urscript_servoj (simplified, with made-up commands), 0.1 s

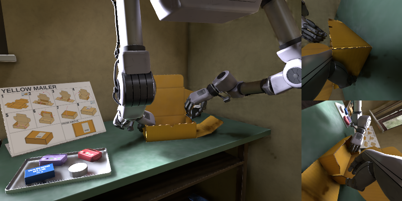R joints -26 16 105 -118 50 71, 326 -155 871, 50 0 -87, 14 99 9, 19, tips 15 29 124, 22 63 125, 5 63 125, -12 63 121, -32 65 109. L joints -16 -1 82 -121 42 29, 389 87 792, 72 2 -69, 7 99 11, 7, tips 14 -36 124, 21 -58 125, 5 -58 125, -12 -57 122, -30 -55 109. Torso joints 571. Base. Camera -532 334 1109, 94 -29 -17, -30 -95 -3
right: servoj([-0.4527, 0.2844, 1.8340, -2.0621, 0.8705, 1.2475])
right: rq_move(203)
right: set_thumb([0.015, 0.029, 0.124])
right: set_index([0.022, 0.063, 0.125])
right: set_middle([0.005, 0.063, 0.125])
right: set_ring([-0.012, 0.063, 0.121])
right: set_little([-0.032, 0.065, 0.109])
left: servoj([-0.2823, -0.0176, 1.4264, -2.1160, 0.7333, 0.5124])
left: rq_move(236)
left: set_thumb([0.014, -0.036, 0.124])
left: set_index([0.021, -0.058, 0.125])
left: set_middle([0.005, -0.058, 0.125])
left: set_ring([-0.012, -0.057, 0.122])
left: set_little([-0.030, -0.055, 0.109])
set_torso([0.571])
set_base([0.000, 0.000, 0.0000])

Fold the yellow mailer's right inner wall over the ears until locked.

right: servoj([-0.4172, 0.4028, 1.8260, -1.9339, 0.9833, 1.3813])
right: rq_move(197)
right: set_thumb([0.015, 0.028, 0.124])
right: set_index([0.022, 0.065, 0.125])
right: set_middle([0.005, 0.065, 0.125])
right: set_ring([-0.012, 0.065, 0.121])
right: set_little([-0.032, 0.066, 0.109])
left: servoj([-0.2982, -0.0324, 1.3953, -2.0372, 0.6920, 0.3919])
left: rq_move(255)
left: set_thumb([0.015, -0.043, 0.122])
left: set_index([0.021, -0.057, 0.124])
left: set_middle([0.005, -0.057, 0.125])
left: set_ring([-0.012, -0.055, 0.121])
set_base([0.000, 0.000, -0.0001])
